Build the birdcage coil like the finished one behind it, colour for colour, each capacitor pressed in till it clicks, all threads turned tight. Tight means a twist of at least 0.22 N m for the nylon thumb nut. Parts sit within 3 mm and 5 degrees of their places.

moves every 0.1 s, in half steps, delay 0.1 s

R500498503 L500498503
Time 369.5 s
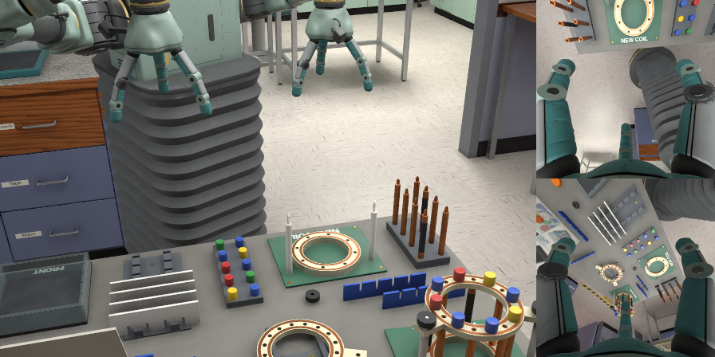C528 R450584482500600500580500560142t500418647i571541647m429541647e383547482 L524597539500600500420500440142t500582647i571459647m429459647e565548596

B504501498
B513504493
R501498501 B525508486
B535512481
B540514479
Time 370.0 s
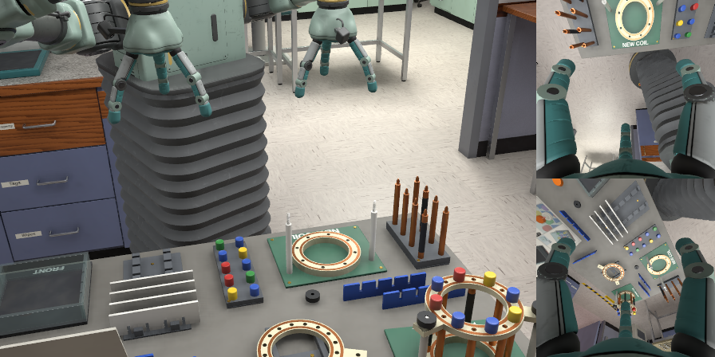C528 R452584477500600500582500557142t500418647i571541647m429541647e387547479 L528596532500600500418500443142t500582647i571459647m429459647e571548586

B540513479
B534511482
B523507487
hold
hold
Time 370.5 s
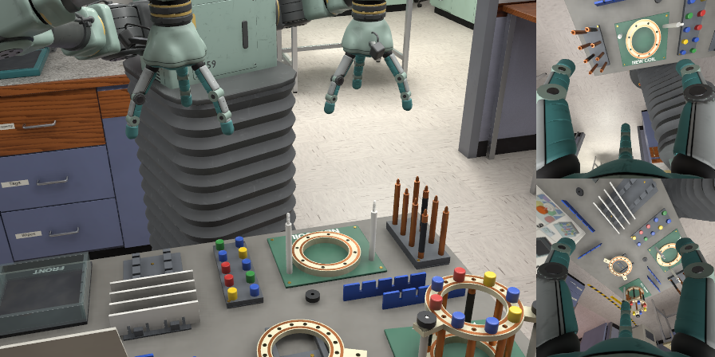C528 R460585466499600500585500553142t500418647i571541647m429541647e391547473 L539598516499600501415500447142t500582647i571459647m429459647e583547570

hold
hold
hold
hold
hold
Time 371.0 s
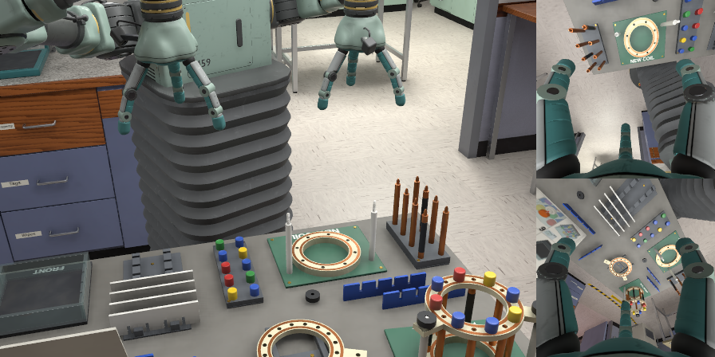C528 R458584467500600500585500553142t500418647i571541647m429541647e392547473 L537597517500600500415500447142t500582647i571459647m429459647e582548571

hold
hold
hold
hold
hold
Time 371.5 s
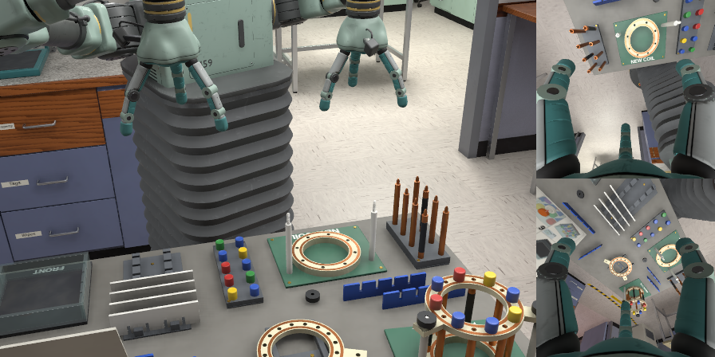C528 R458584468500600500585500553142t500418647i571541647m429541647e391547473 L537597518500600500415500447142t500582647i571459647m429459647e582547571

hold
R501506501e504508498 L500506503e500510497
R499518504e504522498 L499520504e499522499
R497536506e504540498 L499536504e499540499
R499552504e504554498 L499552504e500554497
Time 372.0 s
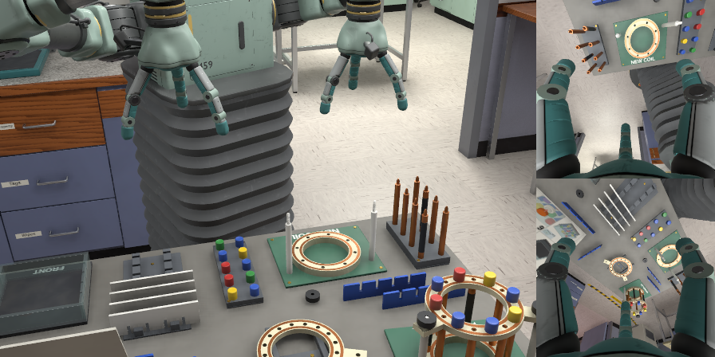C528 R458588467500600500585500553142t500418647i571541647m429541647e391550473 L537600518500600500415500447142t500582647i571459647m429459647e582551571

R500560503e503560497 L500558503e500560497
R501558501e503558497 L500558503e500560497
R500552503e504554498 L500552503e500556497
R500546503e504550498 L500548503e499552499
R499546504e504550498 L499546504e499550499
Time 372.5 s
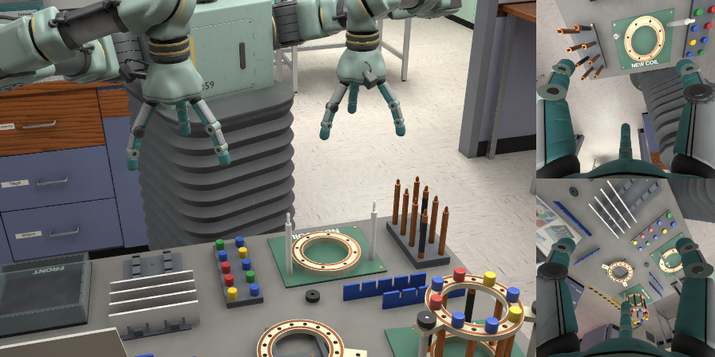C528 R458601467500600500585500553142t500418647i571541647m429541647e391562473 L537613517500600500415500447142t500582647i571459647m429459647e583563570

R499546504e504552498 L500548503e499552499
R500548503e504552498 L500548503e500552497
R500544503e504548498 L500546503e500550497
R501540501e504544498 L500540503e499546499
R500532503e507540501 L500532503e496540499
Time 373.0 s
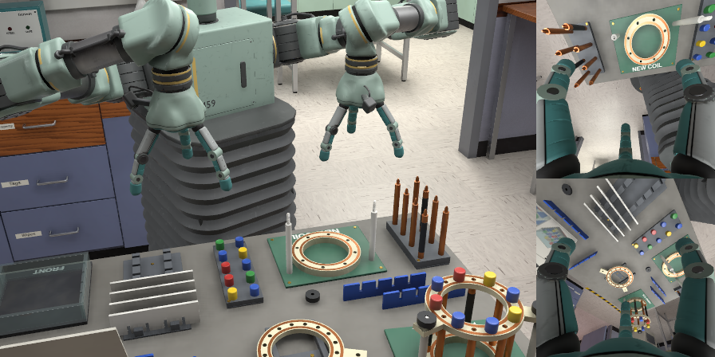C528 R458612467500600500585500553142t500418647i571541647m429541647e391573473 L537624518500600500415500447142t500582647i571459647m429459647e583574570

L500518503e497526500
Le497512497
hold
hold
hold
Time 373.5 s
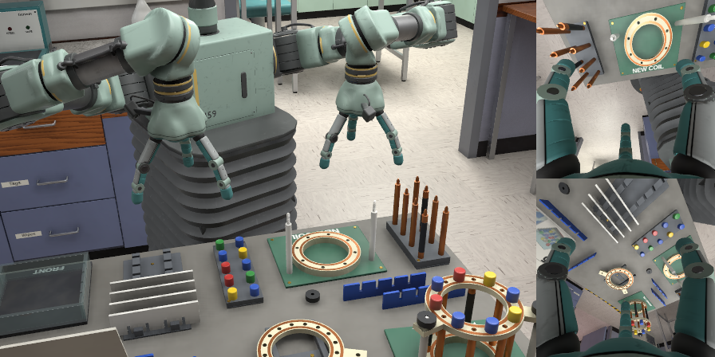C528 R458614467500600500585500553142t500418647i571541647m429541647e391576473 L537627518500600500415500447142t500582647i571459647m429459647e582577571

R500500503
Lt500497500i498501500m502501500
L514506503500504500500t500489500i490506500m510506500
L534516505497510500500t500488500i490506500m510506500
L562532507497516500500t500490500i491505500m509505500
L582542509499522501500t500493500i491505500m509505500
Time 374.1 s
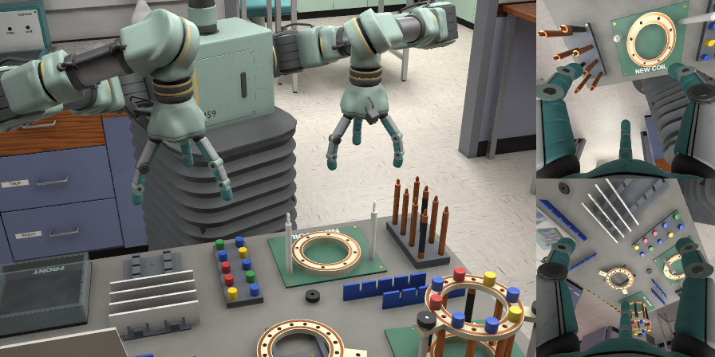C528 R458614467500600500585500553142t500418647i571541647m429541647e391576473 L542629518500600499413500451123t500569647i560465647m440465647e585579574

L595548508500526500500t500495500i490506500m510505500
L595548508500526500500t500495500i491505500m509505500
L582540507499522499500t500494500i491505500m509506500
L564532506499516499500t500493500i490506500m510506500
L537518505501510499500t500492500i490506500m510506500
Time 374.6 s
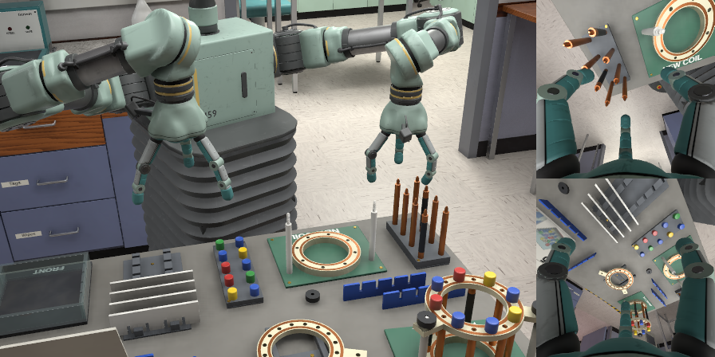C528 R458614467500600500585500553142t500418647i571541647m429541647e391576473 L562639518500600499405499468095t500560647i546473647m454473647e590584583

Lt500492500i490506500m510506500
L501500501500502500500t500492500i490506500m510506500
Lt500492500i490506500m511506500
Lt500491500i489506500m511506500
Lt500488500i489506500m511506500
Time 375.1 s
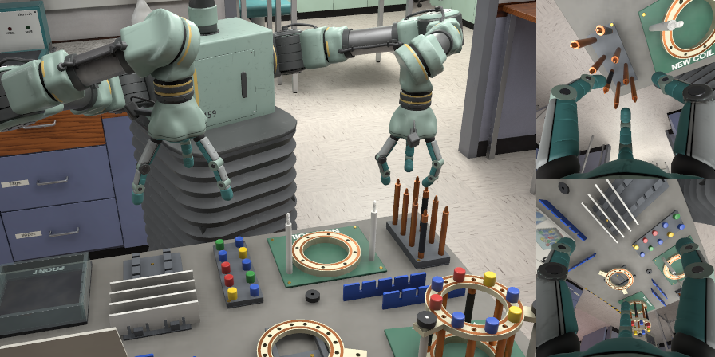C528 R458614467500600500585500553142t500418647i571541647m429541647e391576473 L564641518500600500405500470063t500547647i531482647m469482647e591585584

Lt500488500i489506500m511506500
L497496503t500487500i489506500m511506500
Lt500487499i495503499m505503499
L499494504t500487499i495503499m505503499
Lt500495500i497502499m503502499
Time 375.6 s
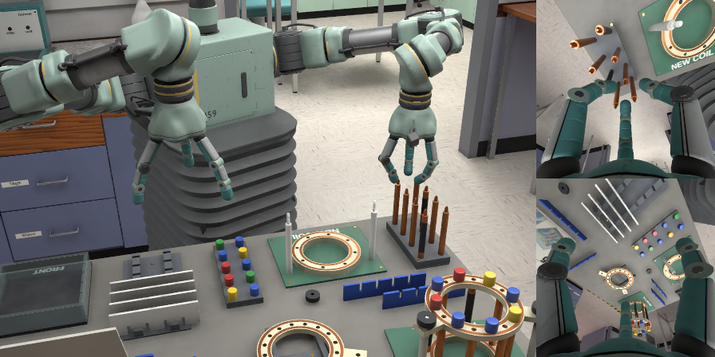C528 R458614467500600500585500553142t500418647i571541647m429541647e391576473 L563640519500600500405500470030t500526646i519489647m482489647e591585584

Lt500494498i487507495m513507495
Lt500496500i499501500m501500500
Li502499501m498499501
L499504501t500498501
L497520500t500494497i492505496m508505496
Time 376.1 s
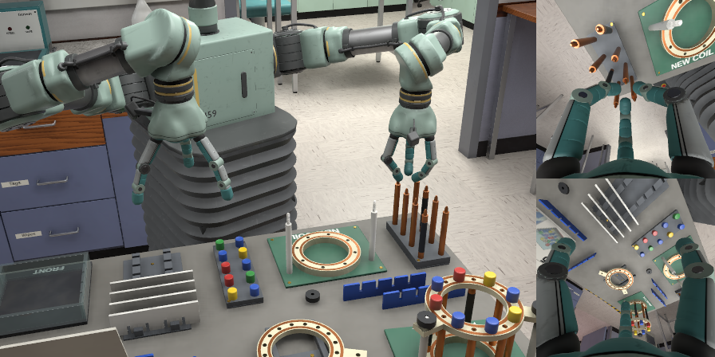C528 R458614467500600500585500553142t500418647i571541647m429541647e391577473 L564640519500600500405499470021t500520646i515491646m485491646e591585584

L497538500t500499500i501499500m499500500
L497550500m497499501
L499552501
L500544503
L500532503i501500501
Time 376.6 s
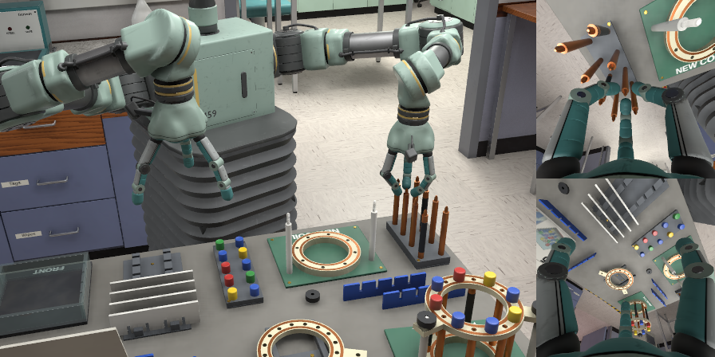C528 R458614467500600500585500553142t500418647i571541647m429541647e391577473 L563651518500600500405500470021t500519646i516490646m484491646e591590583

hold
hold
L499498501
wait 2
L499498501500498500500t500496500i496502500m504502500
L499498501500496500500
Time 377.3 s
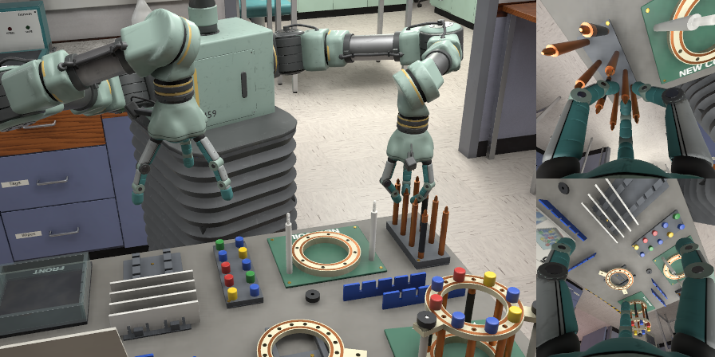C528 R458614467500600500585500553142t500418647i571541647m429541647e391577473 L563653518500600500405499469020t500518646i516491647m484491646e592592583

L500498503500494500500t500496500i495503500m504502500
L500498503499494499500t500496500i495503500m504502500
L500498503499494499500t500496500m504502500
L499494501500494500500t500498499i496502498m503502498
L497480503t500492495i488507492m512506493
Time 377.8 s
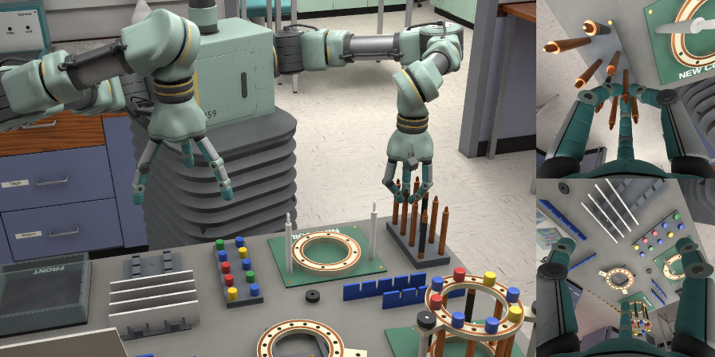C528 R458614467500600500585500553142t500418647i571541647m429541647e391577473 L563653518500600499406500465009t500513647i511494647m489494647e592592584

L494460500500496500500t500486491i481511486m519511487
L479440493500486500500t500485492i481511487
L460432487500474500500t500484491i479512485m521512485
L437440476500464500500t500483490i478513483m523513483
L421456469500460500500
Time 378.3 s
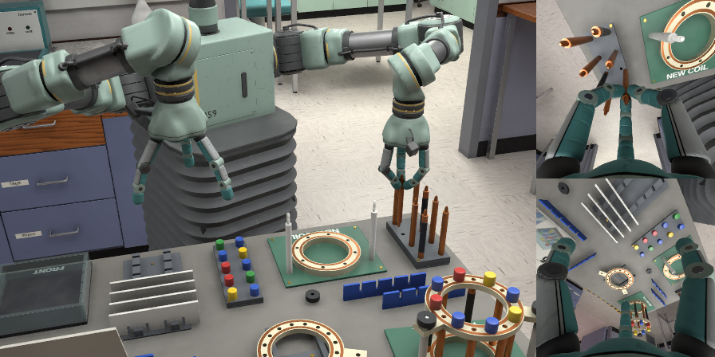C528 R458614467500600500585500553142t500418647i571541647m429541647e391576473 L558642516500600499412500453006t500511645i509495645m490495645e589586580

L411476465500458500500
L407486464500456500500
L407494464500456500500t500482490m523513483e457516420
L407496464500456500500i478513483
L407498464499456501500
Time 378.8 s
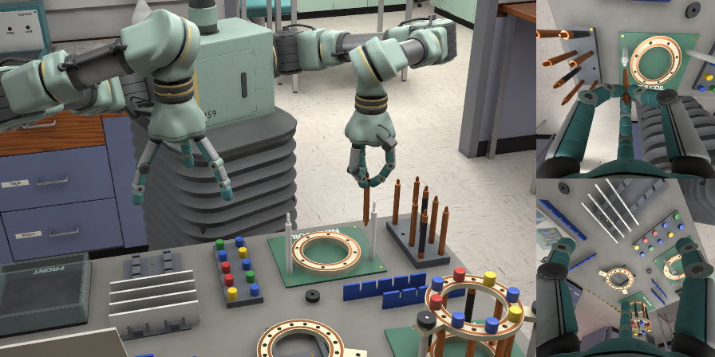C528 R458614467500600500585500553142t500418647i571541647m429541647e391577473 L537639508500600500432500426006t500511645i509495645m490494645e580586563

L407498464499456501500
L409500465499456501500
L409502465500456500500
L411508465500456500500t500483490i479513484
L417518468500458500500
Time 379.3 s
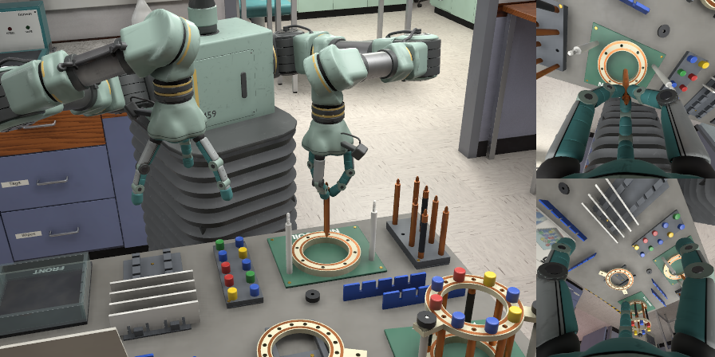C528 R458614467500600500585500553142t500418647i571541647m429541647e391577473 L517639500500600500461500408006t500511645i509495645m490494645e567589548

L439532477499470501500
L464540488499484501500
L489530497
hold
hold
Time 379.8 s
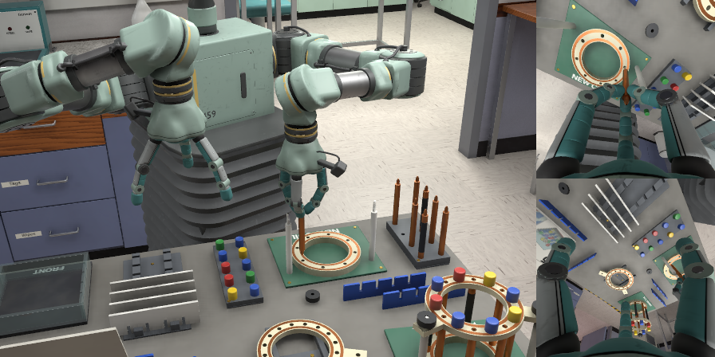C528 R458614467500600500585500553142t500418647i571541647m429541647e392576473 L508646496500600500474500403006t500511645i509495645m490494645e561595542

hold
hold
L500502503
L500506506
L500512506
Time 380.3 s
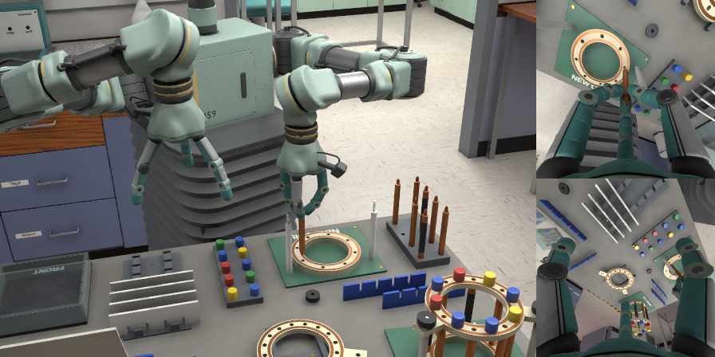C528 R458614467500600500585500553142t500418647i571541647m429541647e391577473 L508647497500600500474500403006t500511645i509495645m490494645e561595542

L502514504i479512485m522514483
L500516503
L500518503
L500518503
L500518503
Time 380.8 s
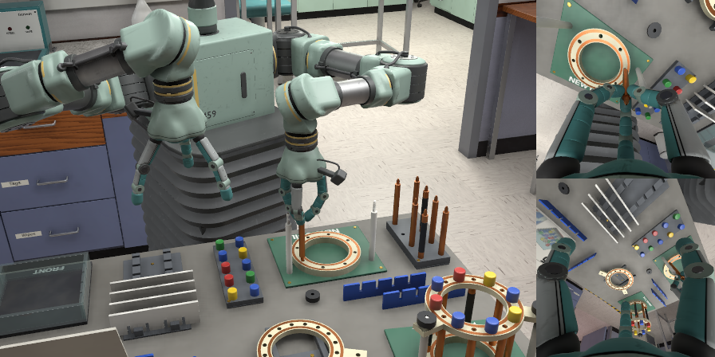C528 R458614467500600500585500553142t500418647i571541647m429541647e391577473 L508651497500600500474500403006t500511645i509495645m490495645e562598542

L500512503
hold
hold
hold
R486498492 L500498503500498500500t500491496i489507494m512507493
R468498481 L500498503500494500500t500499500i499500500m501500500
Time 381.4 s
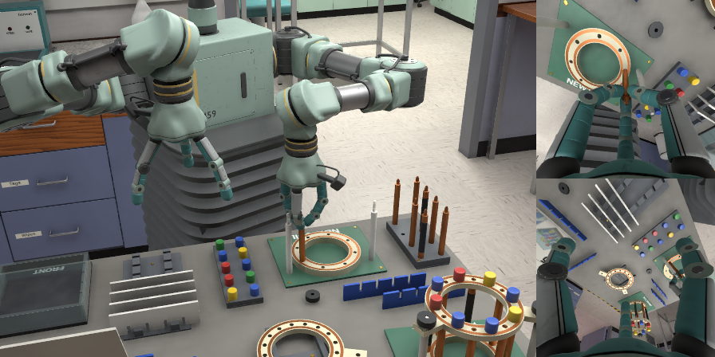C528 R458614467500600500585500553142t500418647i571541647m429541647e391577473 L508653497500600500474500403006t500511645i509495645m490495645e562599542

R444496466 Lt500501500i501499500m499499500
R430496455 L500496503500494500500t500503500i502499500m498499500
R421498449 L500476503500496500500t500504499i503499499m497499499e500496500
R422498451 L504452504
R437496459 L516440512500496500500t500501500i503498500m498499500
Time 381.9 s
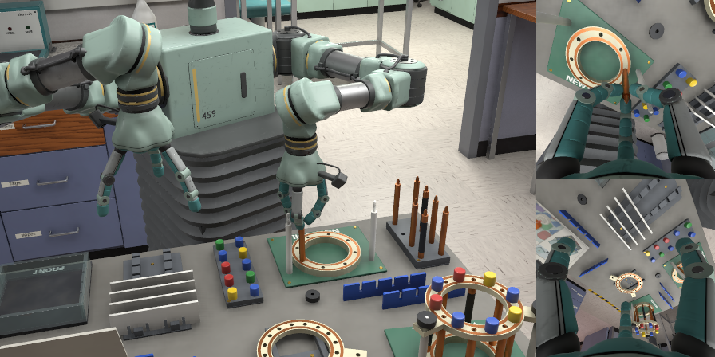C528 R443614457500600501585499553142t500418647i571541647m429541647e379577477 L508649497500600500478500402014t500516645i512493645m487493645e562598542

R454496473 L533448523500492500500t500502501i503498501m498498501
R474496486 L560466541500486500500i503498501m498498501
L583482555500482500500t500502501
L599492567500478500500i502499501
L605496570500476500500
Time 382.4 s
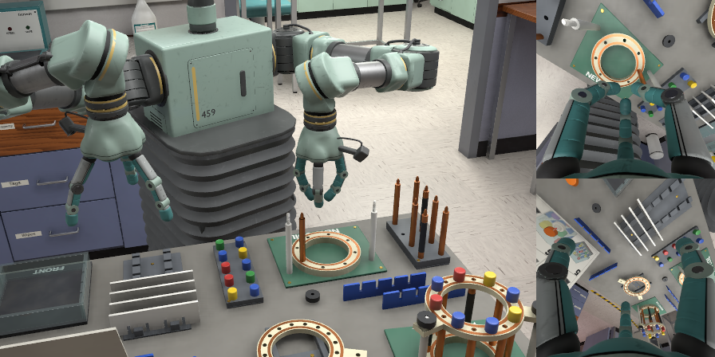C528 R436614453500600500585500553142t500418647i571541647m429541647e375577479 L522643505500600500488500401020t500518646i516491646m484491646e573594553

L606498571500476500500
L606498571500476500500t500501500e566508599
L606498571500476500500e559510600
L605498570500476500500e553512603
L603498568501478499500
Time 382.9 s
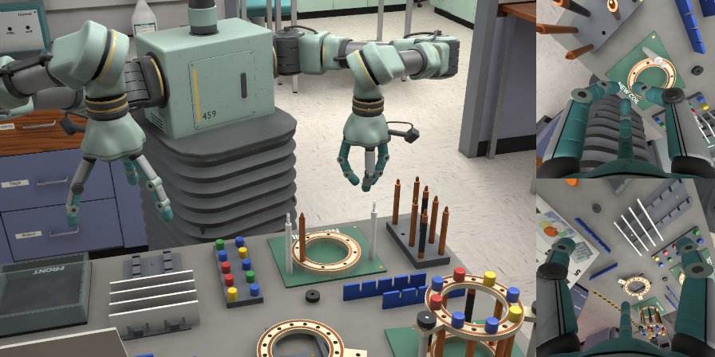C528 R436614453500600500585500553142t500418647i571541647m429541647e374578479 L546642520500600499507499400021t500519646i516491647m484491646e588595575

L596506564501480499500
L575524549501484499500
L547544531500488500500
L520552517
L507546507
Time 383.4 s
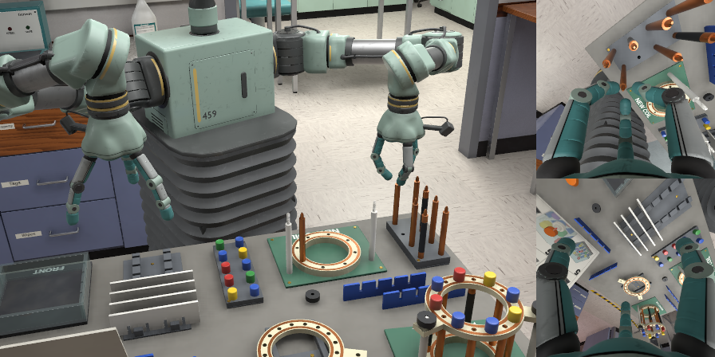C528 R436614453500600500585500553142t500418647i571541647m429541647e375578479 L561649529500600500519500402021t500519646i516491647m484491646e594599591

L500528503
hold
hold
hold
hold
hold
